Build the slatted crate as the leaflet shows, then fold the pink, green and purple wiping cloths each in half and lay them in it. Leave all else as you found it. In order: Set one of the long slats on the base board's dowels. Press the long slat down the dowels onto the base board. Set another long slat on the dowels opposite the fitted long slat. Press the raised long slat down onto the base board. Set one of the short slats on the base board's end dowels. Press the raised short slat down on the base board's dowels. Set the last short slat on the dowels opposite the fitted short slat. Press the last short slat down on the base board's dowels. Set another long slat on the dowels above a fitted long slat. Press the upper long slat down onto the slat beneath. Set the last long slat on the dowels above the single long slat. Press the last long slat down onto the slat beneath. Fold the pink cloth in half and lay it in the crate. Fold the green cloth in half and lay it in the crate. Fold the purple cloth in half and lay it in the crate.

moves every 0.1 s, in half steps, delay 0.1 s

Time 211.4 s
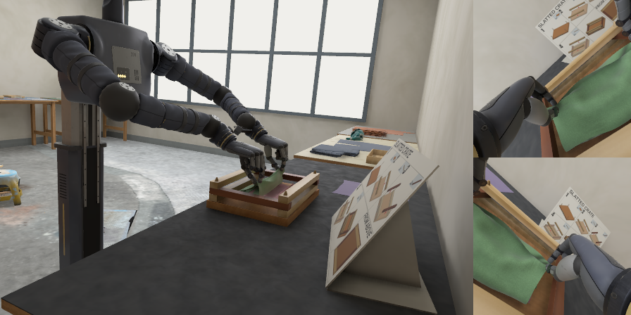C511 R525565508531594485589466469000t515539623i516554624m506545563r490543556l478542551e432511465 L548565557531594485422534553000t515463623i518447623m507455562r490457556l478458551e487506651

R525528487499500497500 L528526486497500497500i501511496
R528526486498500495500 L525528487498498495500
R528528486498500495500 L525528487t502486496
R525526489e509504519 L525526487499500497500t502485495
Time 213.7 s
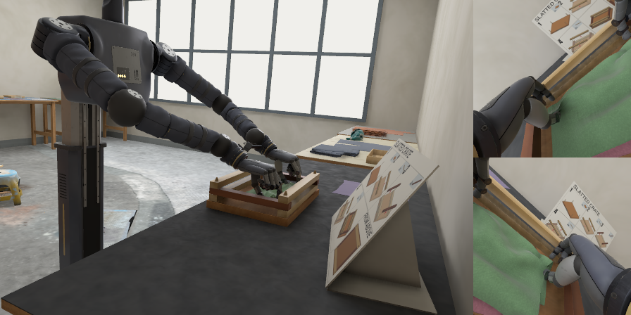C511 R535575503536592483587461470016t515525624i515568625m507544574r490541566l479540559e434515473 L559576551535592483423539551016t515475624i515432626m506456574r490460566l479460559e488515640

Rt500495501 Ll500501501
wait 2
R503500499 L503500499t501504501
R509494495 L508494497e511488496
R511484494 L511482494e512482497
R509470495t500498501 L511468496t500502501
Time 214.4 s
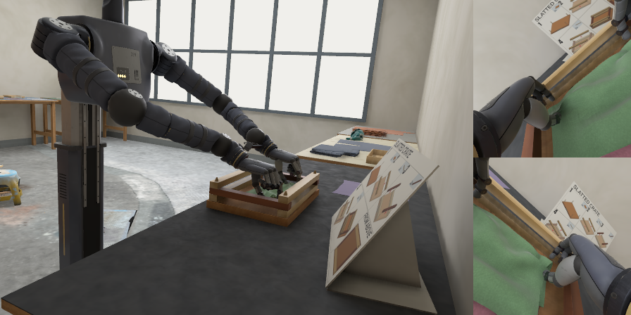C511 R536575502536592483587461470018t515523625i515568625m507544574r490541566l478540559e435514473 L560575551535592483423539551018t515477624i515432626m506456574r490460566l478461560e489514640

R501456498t500502500 L503454499t500498500
R495444502t500504499 L497442503t500496500
R489434504t500504499e505466474 L491434505
R487424505 L489424506
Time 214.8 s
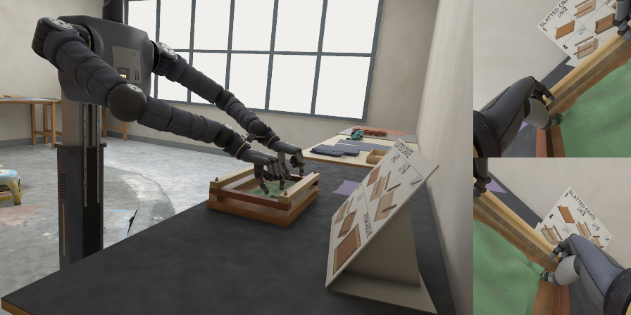C511 R536564502536592483587460470018t515524625i515568625m507544574r490541566l478540559e436508468 L560564551535592483423539551017t516476625i515432626m506456574r490460566l478461560e491507643

R487424505 L487424505
R489440506 L489440504
R492462503 L492462503
R497484501 L497482501
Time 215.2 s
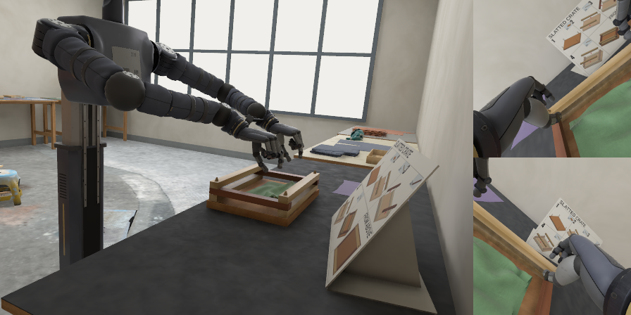C511 R533549503536592483587460470016t515525624i515568625m507544574r490541566l478540559e435503464 L558549552535592483423539551016t516475625i515432626m506456574r490460566l478461560e492501647

hold
hold
hold
Rt500497500i500503500 Lt499501500i500499500
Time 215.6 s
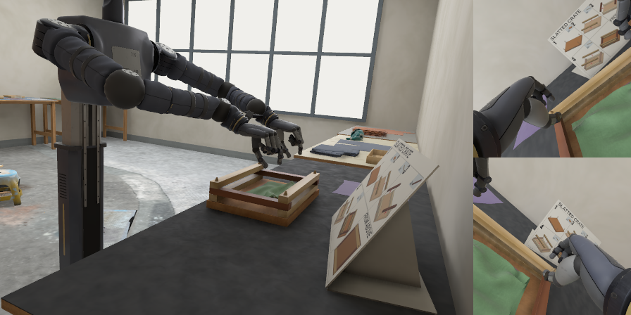C511 R533548503536592483587461470016t515525624i515568625m507544574r490541566l478540559e435503464 L558548552535592483423539551016t516475625i515432626m506456574r490460566l478461560e492501647

Rt500489500i500512500 Lt499510500i500490500
Rt500483500i500517500 Lt500517500i500483500
hold
hold
hold
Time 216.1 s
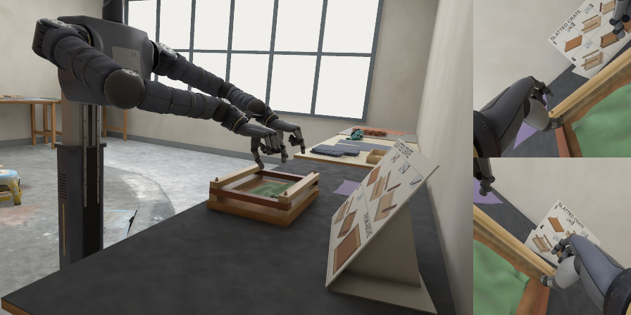C511 R533548503536592483587461470038t515511624i515584625m506544574r490541566l478540559e435503464 L558548552535592483423539551037t515489625i515417626m506456574r490460566l478461560e492501647

hold
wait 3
B500500501
B500500506
B499500514
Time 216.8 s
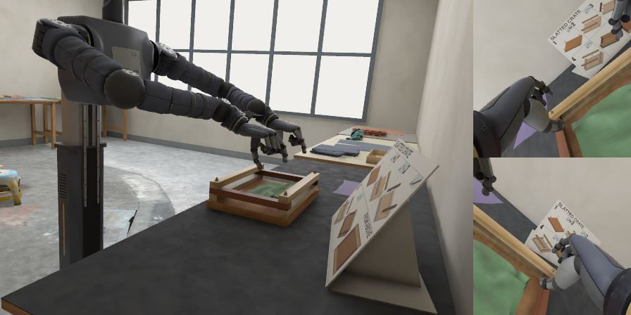C511 R533549503536592483587461470042t515507624i515586625m506544574r490541566l478540559e436503464 L558548552535592483423539551041t515492625i515415626m506456574r490460566l478461560e492501647

L499500502 B499500524
R500500504 B499500532
L500500504 B499500539
L500500504 B498500546
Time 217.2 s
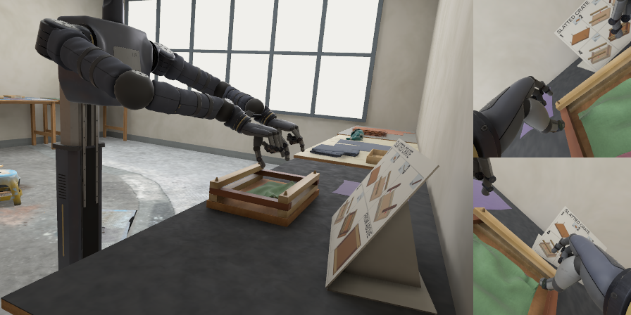C511 R538549516537592486589461477042t515507624i515586625m506544574r490541566l478540559e445503470 L558548567536592486419539545041t515492625i515415626m506456574r490460566l478461560e483501658

R499498502 B497500552
B497500558
B498500564
R499500502 L499500502 B497500569
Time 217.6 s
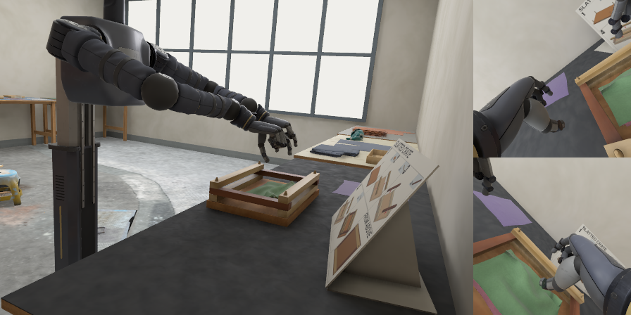C511 R543548543539592492592461493042t515507624i515586625m506544574r490541566l478540559e460503483 L554548597538592492413539531041t515492625i515415626m506456574r490460566l478461560e464501675

B497500573
B497500576
R497498501500498500500 L497498501 B497500579
B496500580
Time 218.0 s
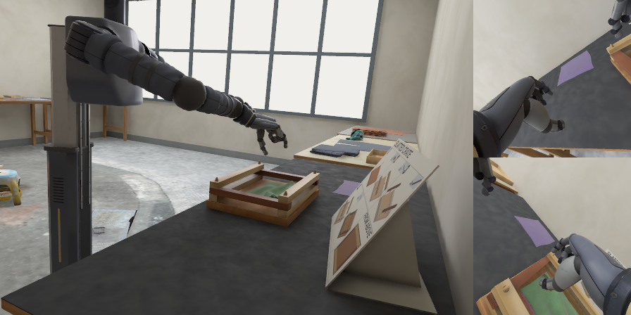C511 R543549576540592500591461511042t515507624i515586625m506544574r490541566l478540559e472503498 L544548631539592500409539513041t515492625i515415626m506456574r490460566l478461560e443501688

B496500581
B497500581
B497500580
B497500578
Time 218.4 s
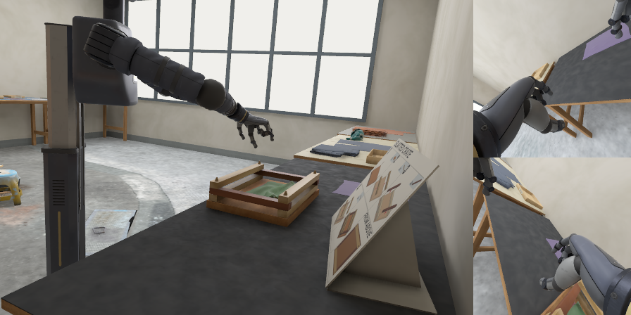C511 R534549616538592510585461534042t515507624i515586625m506544574r490541566l478540559e485503522 L521548669538592509408539490041t515492625i515415626m506456574r490460566l478461560e409500699

B496500575
B497500572
B497500567
B497500562
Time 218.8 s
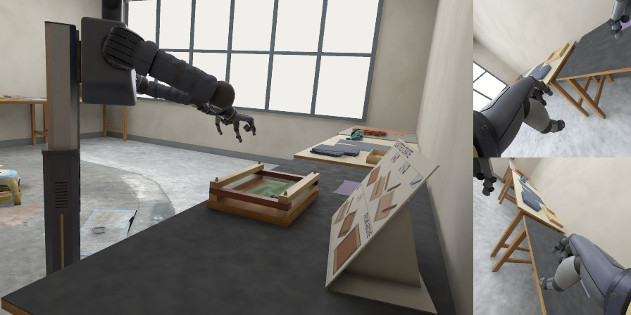C511 R514548654534592519574461555042t515507624i515586625m506544574r490541566l478540559e491503553 L488548702534592519414539466041t515492625i515415626m506456574r490460566l478461560e369500702

R503500499 B497500556
B498500550
B498500543
L503500497 B498500536
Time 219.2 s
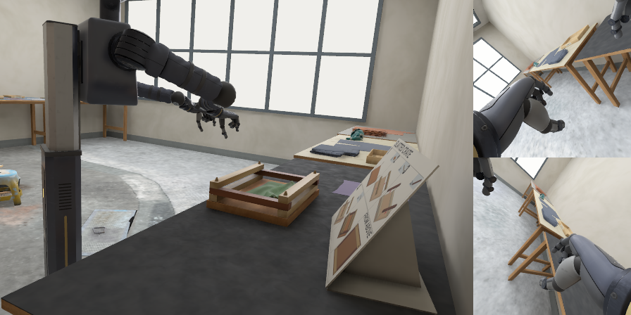C511 R499548673531592524565461565042t515507624i515586625m506544574r490541566l478540559e491503567 L465548716531592524420539454041t515492625i515415626m506456574r490460566l478461560e351500699

R502500496 B499500528
B500500519
R503500497500502500500 B500500511
L505500498 B500500503
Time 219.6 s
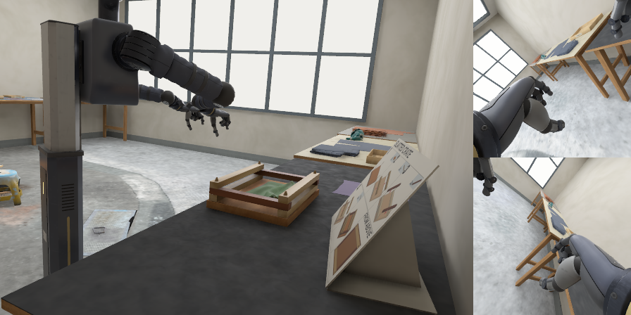C511 R488548683529592527558461571042t515507624i515586625m506544574r490541566l478540559e490503578 L450548723529592527425539447041t515492625i515415626m506456574r490460566l478461560e338501695

B505500495
R501500498 B513500486
B523500476
R508506501 B531499467
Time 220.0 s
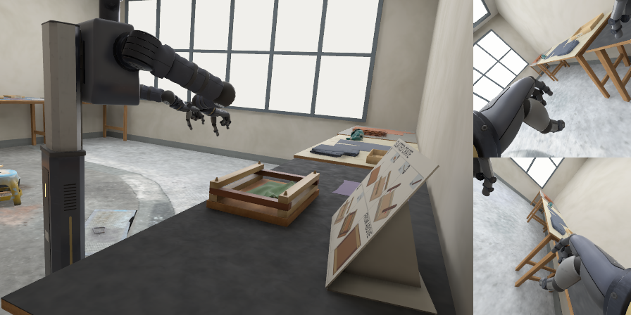C511 R493548683530592527560460569042t515507624i515586625m506544574r490541566l478540559e495503578 L456548724530592526424539448041t515492625i515415626m506456574r490460566l478461560e347501700

B538498460
L507502499 B545498455
B551498451
R503500499 B556497445
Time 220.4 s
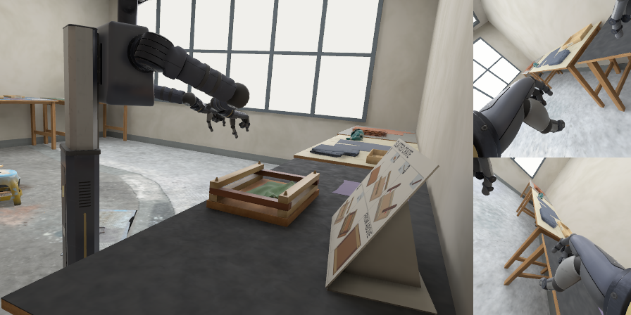C511 R517548679532592523567461562042t515507624i515586625m506544574r490541566l478540559e506503574 L486548724532592523419539457041t515492625i515415626m506456574r490460566l478461560e371501711

B561496440
L505500498500502500500 B564496438
B566496437
B568496435
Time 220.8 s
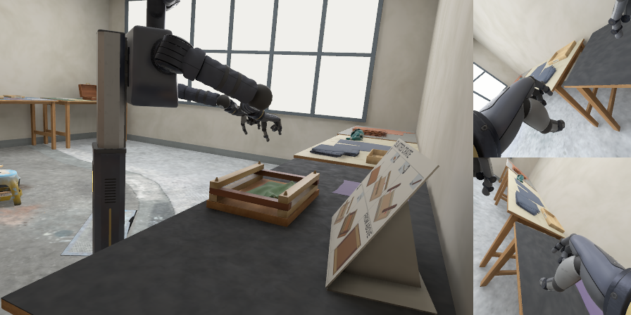C511 R563549665536592516579461547042t515507624i515586625m506544574r490541566l478540559e533503563 L542548715536592515411539475041t515492625i515415626m506456574r490460566l478461560e433501727

B568496434
B566496435
B564496437
B561496441
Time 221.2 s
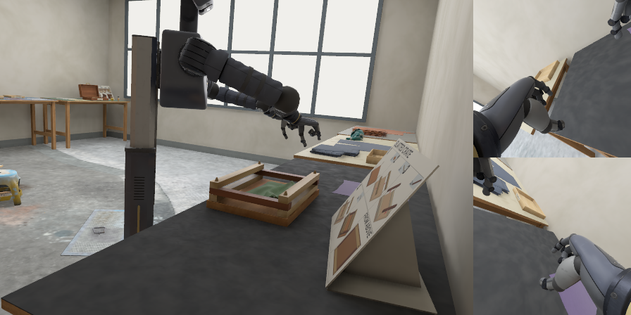C511 R599549645538592509586461532042t515507624i515586625m506544574r490541566l478540559e549503552 L587548698538592508408539491041t515492625i515415626m506456574r490460566l478461560e476501730

L496498498 B557496445
B552497451
B546497458
B539498464
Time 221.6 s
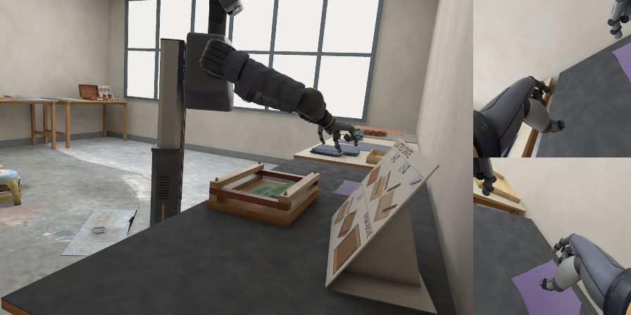C511 R634549617539592502591461515042t515507624i515586625m506544574r490541566l478540559e567503534 L632549671539592501408539509041t515492625i515415626m506456574r490460566l478461560e533501723

B531498471
L495496502 B523499478
R495496502 B515499486
R496496505 L494496504500498500500 B507499494
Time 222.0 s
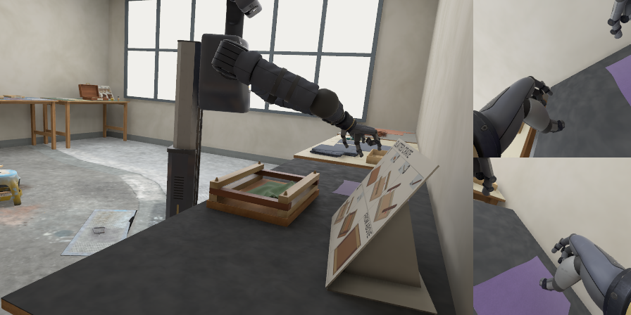C511 R648549602539592498592461507042t515507624i515586625m506544574r490541566l478540559e573503527 L651549657539592498409539517041t515492625i515415626m506456574r490460566l478461560e553501718

hold
hold
hold
hold
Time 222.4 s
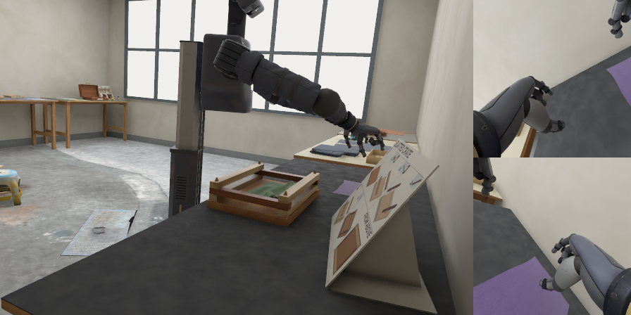C511 R648548603540592498592461507042t515507624i515586625m506544574r490541566l478540559e574503527 L651548657539592498409539517041t515492625i515415626m506456574r490460566l478461560e553501718

L503502499
hold
hold
hold
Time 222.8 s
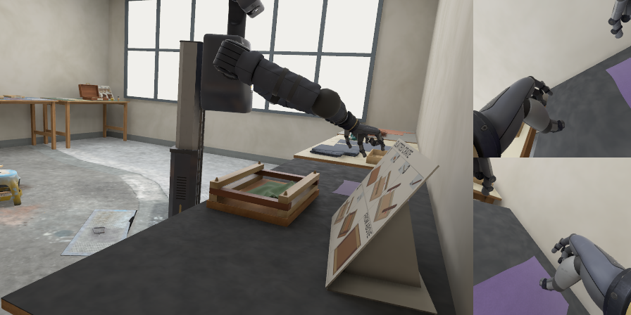C511 R648549602539592498592461507042t515507624i515586625m506544574r490541566l478540559e574503527 L652548656539592498409539517041t515492625i515415626m506456574r490460566l478461560e554501718

R497504488501504503500 L503504484501504503500 B500500500
R494510471503508508500 L509510465503508508500
R490518445504516515500 L518518436504516515500
R484526425506522520500 L525524410504524520500
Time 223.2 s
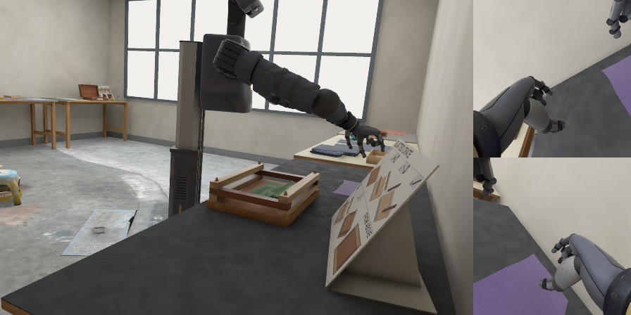C511 R647550597536593497593464502042t515507624i515586625m506544574r490541566l478540559e572504523 L653550651535594498409534522041t515492625i515415626m506456574r490460566l478461560e559501713

R480530408506528525500e486500450 L529528392507526523500
R477532400507530527500 L529530388508528526500
R478534398507530527500 L528530385506530525500
R478538402507530527500 L529532388506528525500
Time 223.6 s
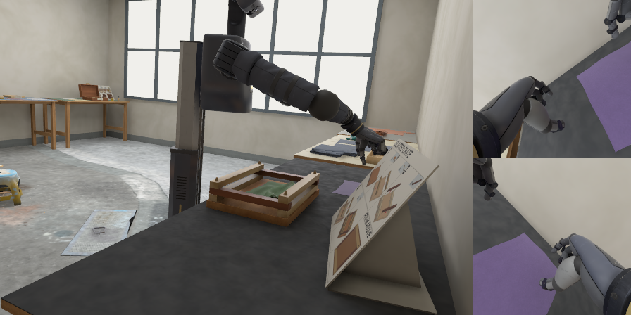C511 R642556580519598497597480483042t515507624i515586625m506544574r490541566l478540559e569505514 L657556631519598497410518540041t515492625i515415626m506456574r490460566l478461560e572501700

R482544419504524524500e481506465 L526540400505526522500e556496387
R485550436503518519500e484508477 L519548419505522518500e539504395
R492544465502510510500e489512491 L512546455502512510500e516514430
R498532490501504503500 L503538488
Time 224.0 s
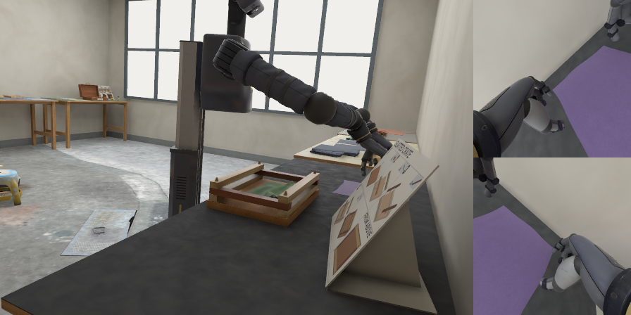C511 R637566561501600500593499464042t515507624i515586625m506544574r490541566l478540559e564507506 L662565608501600500418501557041t515492625i515415626m506456574r490460566l478461560e583501675

R498516504 L500522504
R499504506
hold
hold
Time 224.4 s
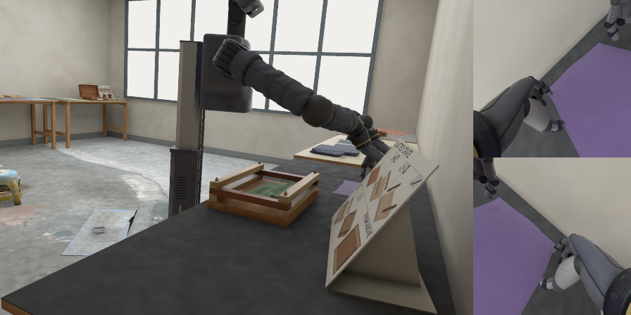C511 R637571561500600500593500463042t515507624i515586625m506544574r490541566l478540559e563509506 L662570607500600500419500559041t515492625i515415626m506456574r490460566l478461560e584503671

hold
hold
R494512504 L493514506500498500500
R491530505500498500500 L488530508
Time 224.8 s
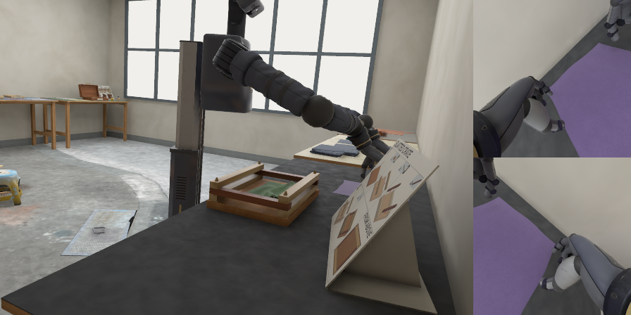C511 R637571560500600500593500463042t515507624i515586625m506544574r490541566l478540559e563509506 L662570607500600500419500558041t515492625i515415626m506456574r490460566l478461560e584503671

R488546508499498502500 L484546510501498503500
R487552509501498503500 L484552510
R490548507 L488550508502498501500
R495540502 L494540504
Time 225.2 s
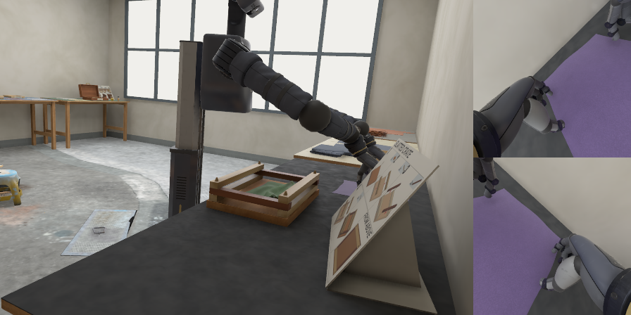C511 R634579562499600500593501464042t515507624i515586625m506544574r490541566l478540559e562513508 L659580609499600500418499557041t515492625i515415626m506456574r490460566l478461560e582507672

R498528499 L498528499
R501518498 L501518498
L499516502i500498500
R501512498e503498499
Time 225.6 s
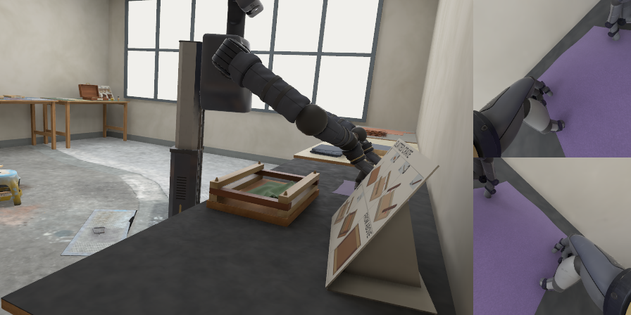C511 R634585562500600501593500464042t515507624i515585625m506544574r490541566l478540559e561516510 L658585609500600500418500557041t515492625i515416626m506456574r490460566l478461560e581510670

Lt500501500
Li501497500
Rt500505500i500495500 Lt500497500i500503500
Rt500511500i500494500 Lt500491500i500504500
Rt500506500 Li500505500
Rt501501500 Lt500496500
Lt500501500
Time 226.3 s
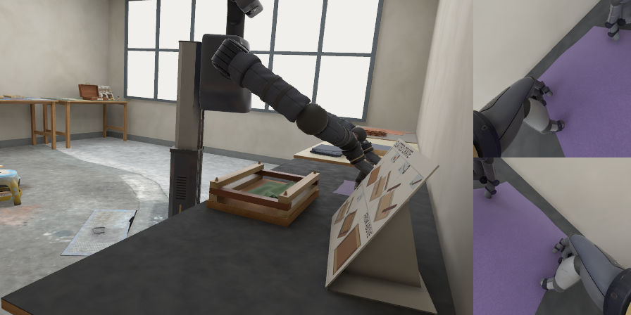C511 R634585562500600501593501464042t514508624i514585625m506544574r490541566l478540559e561515510 L658585609500600500418500557041t515492625i514416625m506456574r490460566l478461560e581510670

Lt501498500i501504500
Rt501504500i501497500 Lt500492500i501508500m500500498r500499498l501500498
Rt501509500i501493500m500500499r500500499l501500499 L498514504t501488499i502511499m500500497r500500497
Rt501514500i501488500m500500497r500500497l501500497 Lm500500497l501499497
Lt501488499i501512499m500500497r500500497
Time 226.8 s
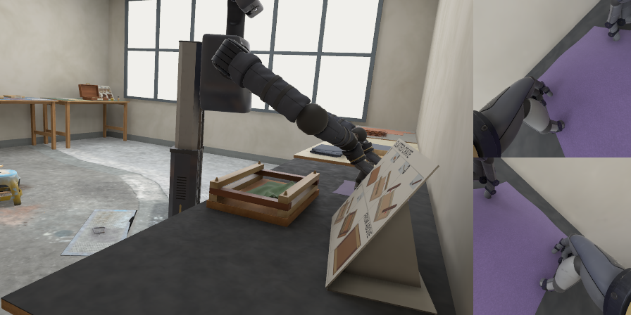C511 R634585562500600501593500464042t515507624i515584625m506544573r490541565l479540559e561515510 L659585609500600500418500557038t515490624i515419625m506456572r490460564l479461558e581510670

Rm500500497r500500497 Lt501489499i501512499m500500497r500500497l501500498
Rt501512499i501489499m500500497r500500497l500500498 Lt501489499m500500497l500500498
R499514497t501512499i501490499m500500497l500500498 Lt501490499i501511499m500500497r500500497l500500498
Ri501489499m500500497r500500497l500500498 Lt500492500i501511499m500500497l500500498
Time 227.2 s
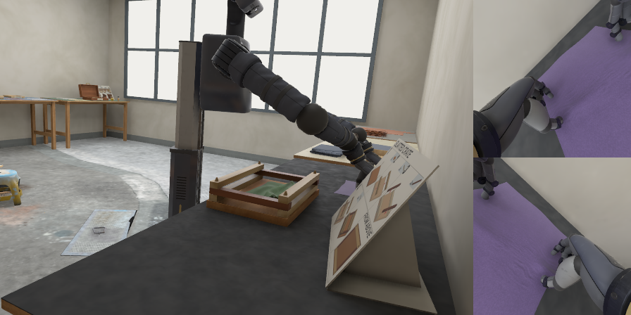C511 R634585562500600501593501464033t515513624i515579625m507544570r490541562l479540556e561515510 L659585609500600500418500557027t515482624i515423625m506456569r490460561l479460555e581510670

Rt501511499i501489499m500500497r500500497l500501498 Li501511499m500500497r500499497l500499498
Rt501513498i501488498m500500497l500501498 L496514505501500503500m500500497l500499498
Rt501518497i502483497m500500497r500501498l500501498 Lt501489498i502515497m500499498
Rt501519497i502484497r500501498l500501498 Lt501485497i502517496r500499499l500499499
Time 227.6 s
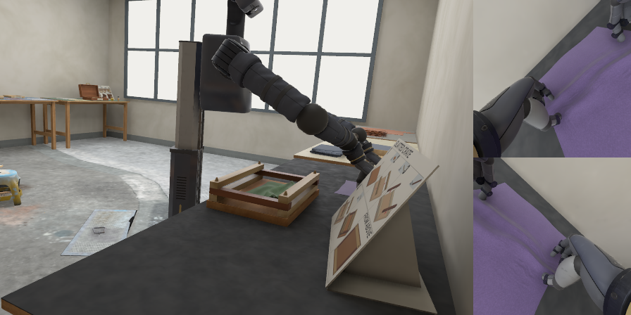C511 R634585563500600501593501464022t515520624i516569624m507544566r490540559l479541553e561515510 L658585609500600500418500557017t515476624i516432624m506456564r490459558l478459553e581511670

R502512496498500499500t502518497i501489498m500501498 L501514503500500500500t501485497i501514497m500499499r500499499l500499499
Rt502518496i501493498r499501498 Lt501486497i501509498
Rt502516496i500494498m500501499 Lt501486497i500505499r500499499
Rt502513497i501494499r499501499 Lt501486496i500505499
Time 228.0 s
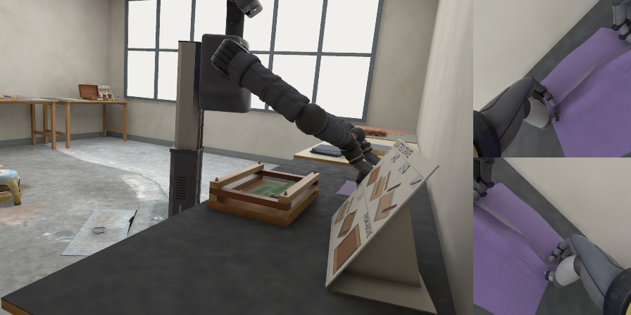C511 R633585563500600501594501465005t515531622i517555622m507545563r490541557l478541551e561515510 L658585609500600500418500557004t515470623i517446621m506455563r490458557l478458552e580511671

Rt501510498r500501499 Lt501486496i500505499r500499499
Rt502510498i501495499 Lt501489497i501505499
R505510494t501512497i500493498 Li501505499
Rt501513497 Lt501491498
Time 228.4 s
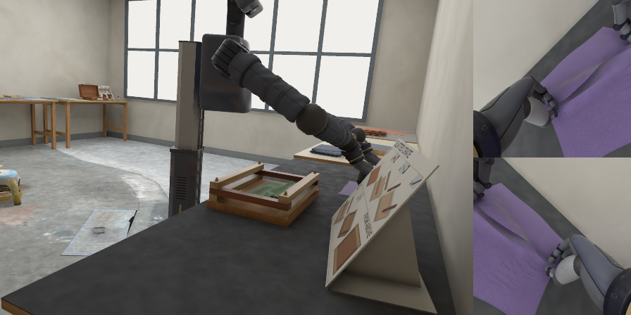C511 R633585563500600501594501465000t515535622i517552622m507545563r490543556l478541551e561515510 L658586609500600500418500557000t516461621i518451621m506455563r490457556l478458551e580511670

Ri501492497 Lt501490497i501505498
Rt502514496i502492497 L504510500t501489497i501506498
Ri502491497 Li501507498
Rt502514496
Ri501490496 Lt501488496i501508497
Rt501515495 Lt501487496
Rt501516495i501490496
R505504494 L504504502i501508497
R503496493 L505496502t501486495i501509496
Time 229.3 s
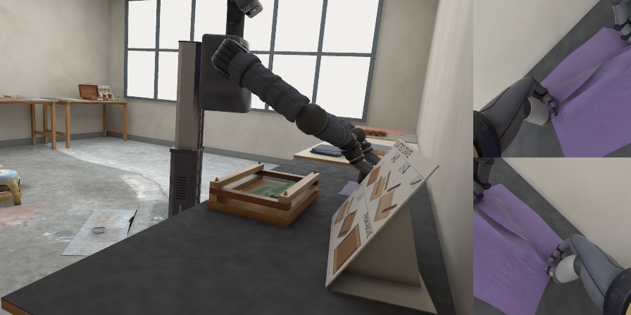C511 R633585563500600501594500465000t515536623i517552623m507545563r490543556l478541551e561515510 L658585609500600500418500557000t515461623i518451622m506455563r490457556l478458551e580511671

R503486493499500502500i502489495 L505486502e507484508
R502476496t502516494i502488495 L502476501502500501500e507480508
R498466499 L499464502
R496458498 L499458502t501502502i499494503m500501508r500502507l501502506
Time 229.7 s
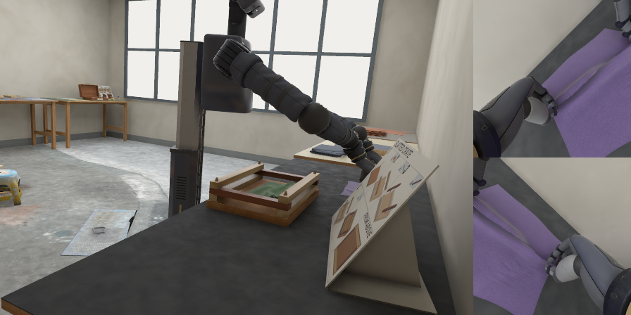C511 R634582562499600500593501465000t516537623i518553623m507545563r490543556l478541551e562513508 L659582609499600501418499557000t514460622i517451623m506455563r490457556l478458551e582507673

R500470500 L501470503t500500502i499496503m500501511r500502510l501503508
R500490500 L500490500t500499501i499498502m500501510
Lt500496500i500503500
R500500500 L500500500t501497499m500500501
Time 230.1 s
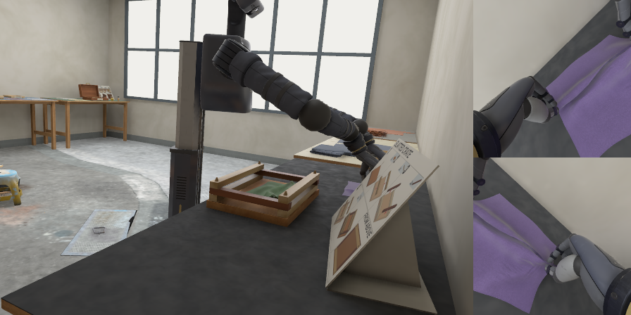C511 R633576562499600500593501464000t516537623i518553623m507545563r490543556l478541551e562512507 L659577610500600501418499557000t515461624i516447626m506456573r490460565l479461559e582506674

Lt502490497i502510496m500500498r500500498l500499499
Lt501489497i502511496m500500497r500500497l501500497
Lt501496499i501504499m500500497l501500497
Lm500500497r500500497l501500497
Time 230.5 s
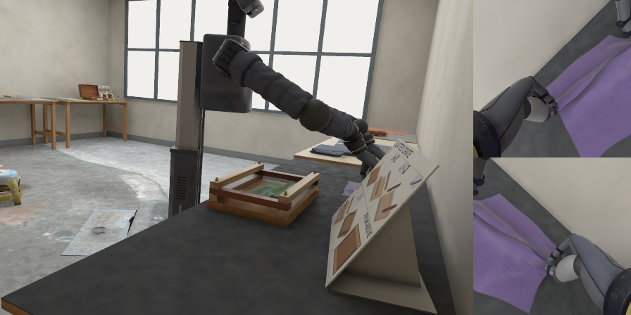C511 R633576562499600500593501464000t516537623i518553624m507545563r490543556l478541551e562512507 L659576610500600501418499557000t515459624i517449625m506456572r490459564l479461558e582506674

Lm500500497r500500497
Lt500496499m500500497l500499499
Lr500499498l500499499
hold
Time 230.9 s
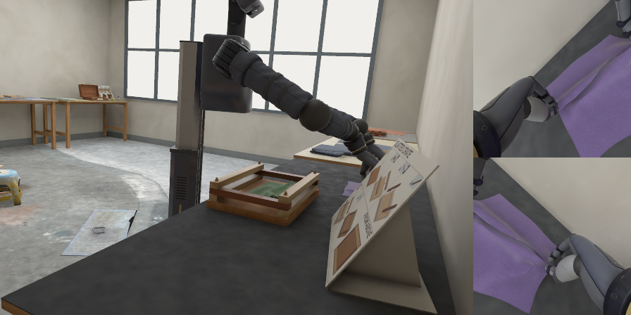C511 R633576562499600500593501464000t516537623i518553624m507545563r490543556l478541551e562512507 L659577610500600501418499557000t515460624i517448626m506456568r490460561l479460555e582506674

Lr500499500
hold
R498500499 Lt501496498
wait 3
R500504500 Lt500496499i500503499
R500508500 L500502500t500502500i500497500m500500502r499501501l500500501
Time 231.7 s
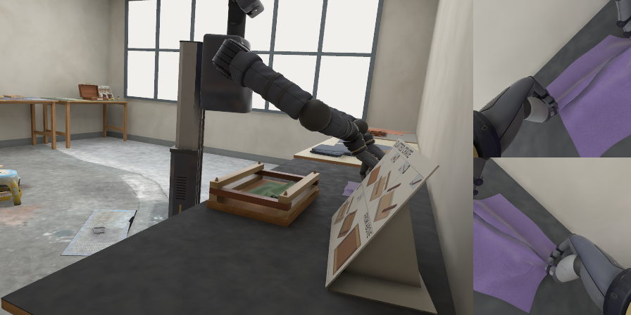C511 R633577561499600500593501464000t516537623i518553624m507545563r490543556l478541551e562512507 L659577610500600501418499557000t515460624i517448626m506456568r490459561l479460555e582506674

R500512500 L500504500t500512501i499486501m500500504r500501503l500501503
R501514498 L500506500t500519500i498477501m500500506r500501505l500501504
R501514498 L500506500t500517500i498481500l500501504
R500512500 L500506500i499490499l500500502
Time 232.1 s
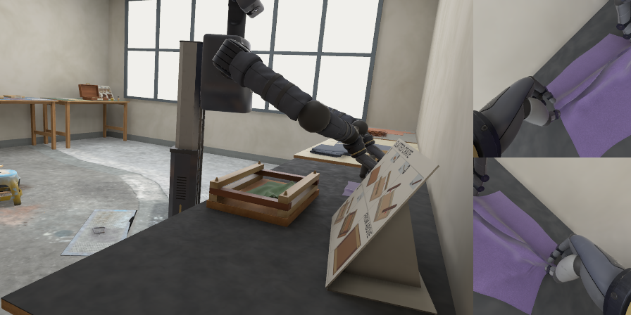C511 R633579561499600500593501464000t516537623i518553623m507545563r490543556l478541551e561513507 L659578610500600501418499557013t515473625i516432627m506456573r490460564l479461558e582506674

R500512500 L500506500l500500501
R500512500 L500506500
R500512500 L500504500
R500514500 L500504500
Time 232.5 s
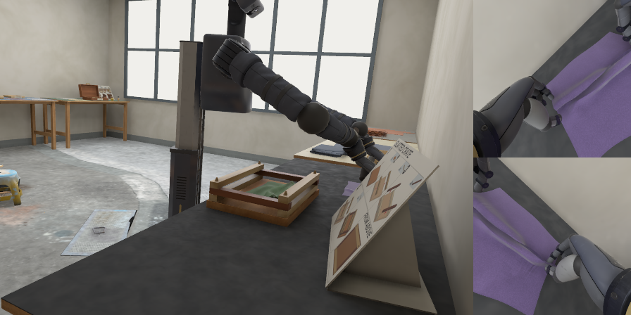C511 R634582561499600500593501465000t516537623i518553623m507545563r490543556l478541551e561514508 L659579610499600501418499557022t515479624i515427626m506456574r490460566l479461559e582507673

R500512500 L500504500
R500510500i501487495
hold
hold
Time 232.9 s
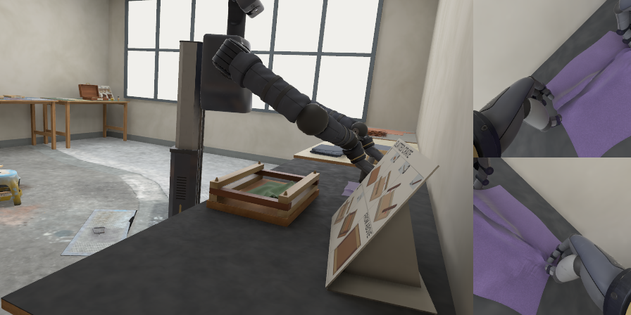C511 R633584561499600500593501465000t515537623i517553624m507545563r490543556l478541551e561515509 L659580610500600501418499557023t515479624i515427626m506456574r490460566l479461559e581507673

Rt502516494 L500500500
hold
Lt500499500
L497506501t500494499i500505499
L495514502499500502500t500498500i500502500
L494518504t501494499i501506499m500500499
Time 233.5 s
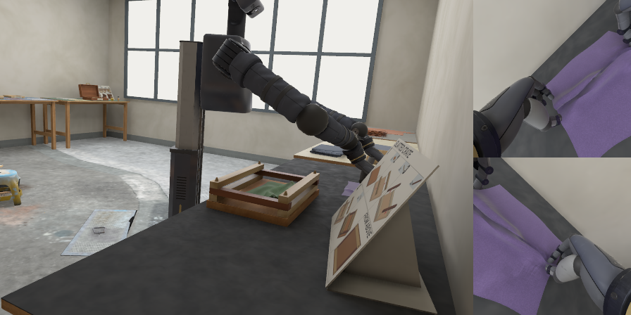C511 R634584561499600500593501465000t515537623i517553624m507545563r490543556l478541551e561515509 L659580610500600501418499557021t515478624i515428625m506456574r490460566l479461559e581507673

L494518504t501489498i501511498m500500497r500500497l501500497
L494518504t500499500i500502500m500500501r499500500l501500500
L497516503t500504501i499496501r500500501l500500501
L500514500m500500502
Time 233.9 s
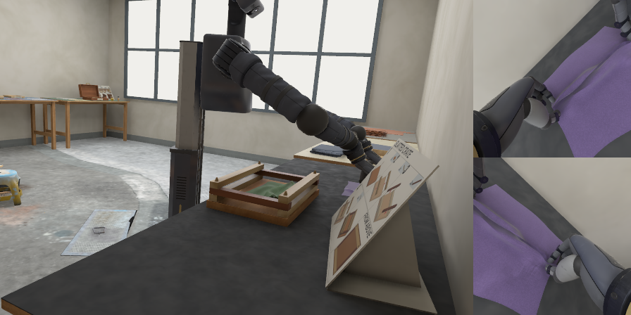C511 R634584561499600500593501465000t515537623i517553624m507545563r490543556l478541551e561515509 L657585611499600500418499557009t515471623i516436624m506457573r490460565l479461558e580510673

L498516499i499493501r500500501
L498516499i499491502
Li499490502
Li499488502
